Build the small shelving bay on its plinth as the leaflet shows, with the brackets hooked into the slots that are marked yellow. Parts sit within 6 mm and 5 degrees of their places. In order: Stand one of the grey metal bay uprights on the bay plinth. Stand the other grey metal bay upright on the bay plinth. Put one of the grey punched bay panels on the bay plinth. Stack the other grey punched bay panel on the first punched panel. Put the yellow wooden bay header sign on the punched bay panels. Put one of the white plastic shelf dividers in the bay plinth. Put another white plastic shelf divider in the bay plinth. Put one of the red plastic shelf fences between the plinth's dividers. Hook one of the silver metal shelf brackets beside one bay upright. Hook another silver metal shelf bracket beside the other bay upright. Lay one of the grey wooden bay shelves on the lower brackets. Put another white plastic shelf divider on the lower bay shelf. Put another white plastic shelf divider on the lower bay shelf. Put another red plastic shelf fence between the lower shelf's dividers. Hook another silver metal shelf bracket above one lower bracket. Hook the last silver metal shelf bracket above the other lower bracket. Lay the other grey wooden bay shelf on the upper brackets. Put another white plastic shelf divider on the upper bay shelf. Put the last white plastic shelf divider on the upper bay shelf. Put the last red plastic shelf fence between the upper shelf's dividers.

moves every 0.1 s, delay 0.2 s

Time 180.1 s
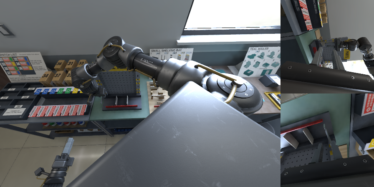C556 R428658352498595530400496507026e481560347 L402650275498507600536407507030e408622146 E459556

R552503499497520504500
R553504499497520503500e535498524
R555505499497520503500e533493521
R555506499497520502500e535496520
R556506499496520502500e539502519
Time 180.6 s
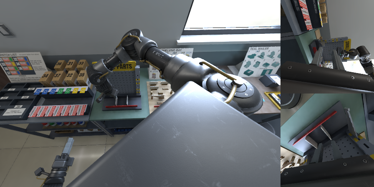C556 R453659351500596526409489539026e498560360 L402650274498507600536407507030e407622146 E459556

R557506500496520501500
R558506502497520500500
R558505503497520499500
R557505503497520499500
R557505505496520498500
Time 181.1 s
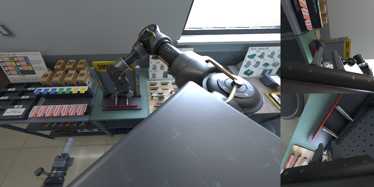C556 R483661351506598520430490570026e519561369 L402650274498507600536407507030e407622146 E459556

R557505508497520497500
R557505512497520496500e549498506
R555505514498519496500e546497503
R553506517498519496500e546496501
R550507520499519495500
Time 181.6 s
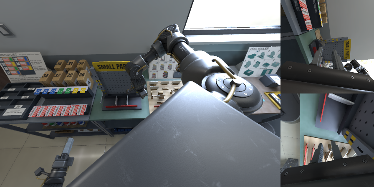C556 R511664356516598511457496590026e543562372 L402650274498507600536407507030e407622146 E459556

R546511524499520494500
R541516525499519493500
R532523522500518493500
R522526516501515494500
R511519508501509496500
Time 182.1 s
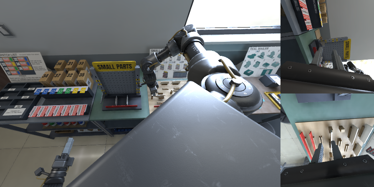C556 R531669366526596503485501599026e558564371 L402650275498507600536407507030e407622146 E459556

R503508503
hold
hold
hold
hold
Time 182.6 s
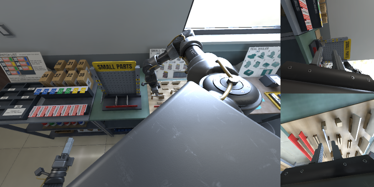C556 R535676369531595501496500600026e556567371 L402650275498507600536407507030e407622146 E459556

R500500500
hold
R502506500
R506518500
R509527500
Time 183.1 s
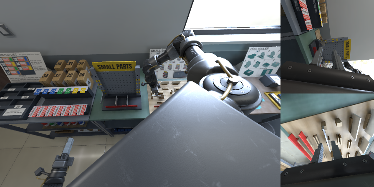C556 R535676369531595501496500600026e556567371 L402650274498507600536407507030e407622146 E459556

R509527500
R506519500
hold
hold
hold
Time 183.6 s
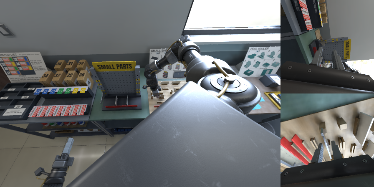C556 R539686369531595501496500600026e556574369 L402650274498507600536407507030e407622146 E459556

R500500500500500500474
hold
hold
hold
hold
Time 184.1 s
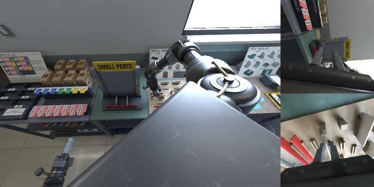C556 R539686369531595501496500600004e556574369 L402650274498507600536407507030e407622146 E459556

hold
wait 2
R500487500
R500474500
R499466500499498501500
R499467499499494501500
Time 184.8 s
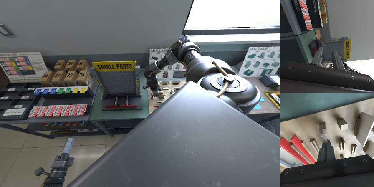C556 R539684369531595501496500600003e558571370 L402650274498507600536407507030e407622146 E459556

R496471496498488501500
R493477493498483501500
R488484490497481501500
R485489488498480501500
R482493487498480502500
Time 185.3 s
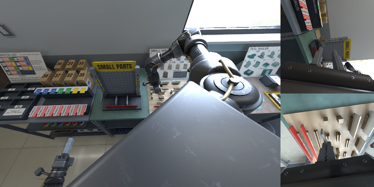C556 R537670367528596504478502598003e562563371 L402650275498507600536407507030e407622146 E459556

R481496486499479502500e485499502
R480498487499480502500e481499502
R479499488499479502500
R478500489499480502500
R478500489500479502500
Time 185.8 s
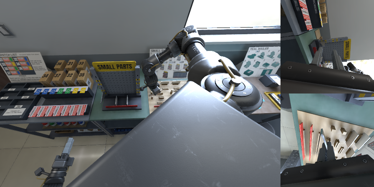C556 R528667361523597511446503584003e554563372 L402650275498507600536407507030e407622146 E459556

R478500490501480501500
R478500490501480501500
R477500490501480501500
R477499491501479501500
R477499491502479501500
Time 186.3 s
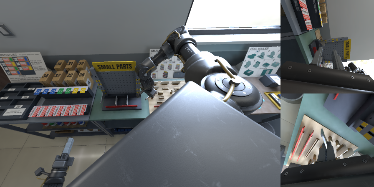C556 R517667356516597518421502561003e545565372 L402650275498507600536407507030e407622146 E459556

R478498491502479501500
R478498492502480501500e477500497
R477498493502480500500
R477498494502480500500
R478498496503480500500
